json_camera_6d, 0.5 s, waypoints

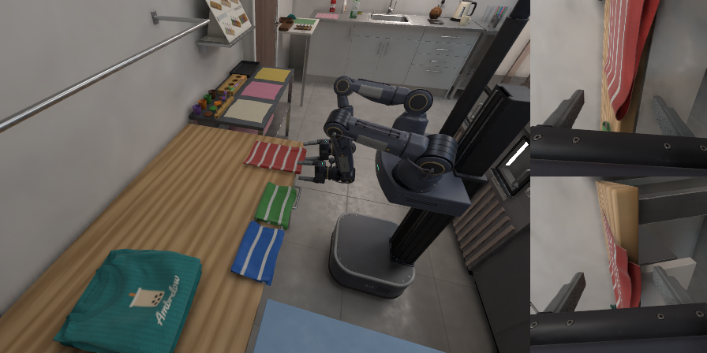R 222 -136 1327, -99 8 14, 15 75 65, 90. L 177 -29 1215, -95 -9 31, 15 74 65, 90. Base. Camera 1650, 0 -72 -69
{"right": {"position": [0.222, -0.136, 1.327], "rotation": [0.051, -0.662, 0.748, 0.149, 0.745, 0.650], "gripper": 0.090}, "left": {"position": [0.177, -0.029, 1.215], "rotation": [0.286, -0.664, 0.691, 0.146, 0.743, 0.654], "gripper": 0.090}, "base": [0.000, 0.000, 0.000]}

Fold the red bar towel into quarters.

{"right": {"position": [0.223, -0.136, 1.327], "rotation": [0.051, -0.663, 0.747, 0.151, 0.745, 0.650], "gripper": 0.014}, "left": {"position": [0.176, -0.029, 1.215], "rotation": [0.285, -0.665, 0.690, 0.151, 0.743, 0.653], "gripper": 0.010}, "base": [0.000, 0.000, 0.000]}
